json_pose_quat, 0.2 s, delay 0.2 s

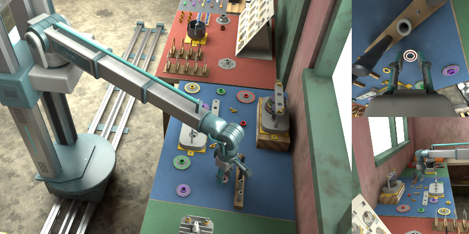R 832 -400 34, 0 0 -100, -58 -82 0, 34. Camera 788 -1183 1134, -12 69 -72, 99 17 0
{"arm": {"position": [0.832, -0.400, 0.034], "rotation": [0.001, -0.953, 0.303, 0.000], "gripper": 0.034}}

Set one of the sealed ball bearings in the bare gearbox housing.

{"arm": {"position": [0.808, -0.357, 0.118], "rotation": [0.001, -0.944, 0.331, 0.000], "gripper": 0.021}}
